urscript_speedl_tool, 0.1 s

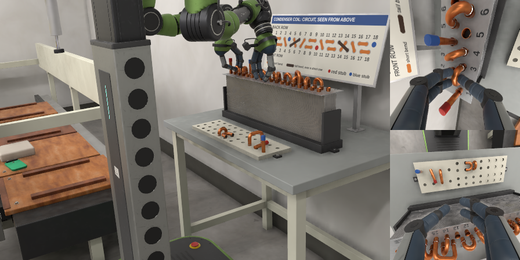R 219 269 1466, -8 98 17, -46 -19 87, 17, tips 0 -18 146, 12 17 147, -12 17 146. L 160 283 1818, 47 84 27, -74 54 -39, 7, tips 0 12 145, 12 -11 146, -12 -11 146. Base. Camera 522, -2 29 96, 100 7 0

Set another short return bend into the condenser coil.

speedl(in_tool([0.000, 0.000, 0.000, 0.00, 0.00, 0.00]), a=5) # right
rq_move(220) # right
set_thumb([0.000, 0.000, 0.000]) # right
set_index([0.000, 0.000, 0.000]) # right
set_middle([0.000, 0.000, 0.000]) # right
speedl(in_tool([0.000, 0.000, 0.000, 0.00, 0.00, 0.00]), a=5) # left
rq_move(255) # left
set_thumb([0.000, 0.000, 0.000]) # left
set_index([0.000, 0.000, 0.000]) # left
set_middle([0.000, 0.000, 0.000]) # left
set_base([0.000, 0.000, 0.00])
